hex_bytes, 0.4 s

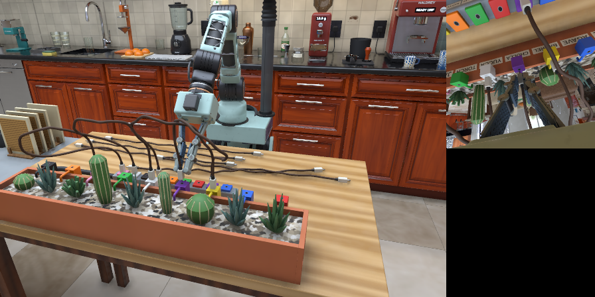R -103 367 702, -21 74 -64, 95 1 -30, 12. Base. Camera 508, -1 42 91, 100 2 0

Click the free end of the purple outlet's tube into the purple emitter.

82C804839800800800FFF800800800
